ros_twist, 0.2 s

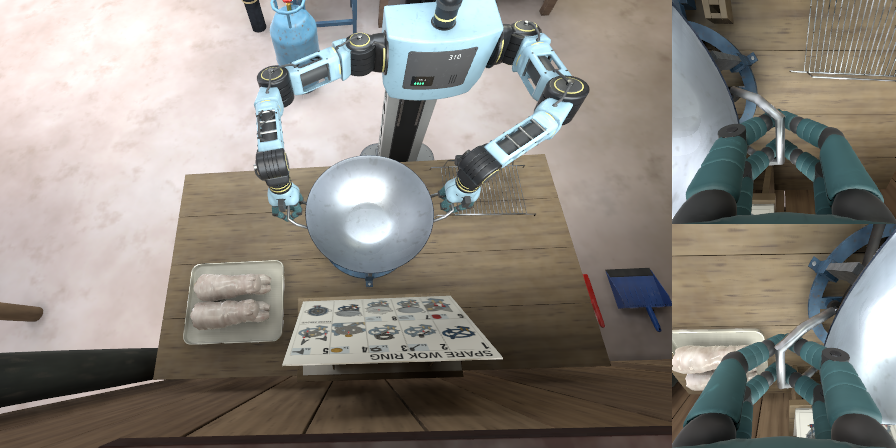R 523 -467 983, 15 0 -99, 0 100 0, 0, tips 19 -3 129, 19 6 131, -19 0 128, -19 -8 132. L 523 5 986, -2 1 -100, 0 100 1, 0, tips 18 0 128, 19 -8 132, -19 -7 132, -19 1 128. Base. Camera 887 -296 1831, -35 -4 -93, 3 100 -5

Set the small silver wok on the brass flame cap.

right_twist: {linear: {x: 0.000, y: 0.001, z: -0.003}, angular: {x: 0.00, y: 0.00, z: 0.00}}
right_gripper: {position: 0.000}
right_thumb: {thumb_x: 0.000, thumb_y: -0.160, thumb_z: 0.120}
right_index: {index_x: 0.000, index_y: 0.230, index_z: 0.220}
right_middle: {middle_x: 0.000, middle_y: 0.200, middle_z: 0.200}
right_ring: {ring_x: 0.000, ring_y: -0.231, ring_z: 0.220}
left_twist: {linear: {x: 0.000, y: 0.001, z: -0.005}, angular: {x: 0.00, y: 0.00, z: 0.00}}
left_gripper: {position: 0.000}
left_thumb: {thumb_x: -0.005, thumb_y: 0.150, thumb_z: 0.115}
left_index: {index_x: 0.000, index_y: -0.235, index_z: 0.225}
left_middle: {middle_x: 0.000, middle_y: -0.230, middle_z: 0.225}
left_ring: {ring_x: 0.000, ring_y: 0.195, ring_z: 0.190}
cmd_vel: {linear: {x: 0.000, y: 0.000}, angular: {z: 0.00}}
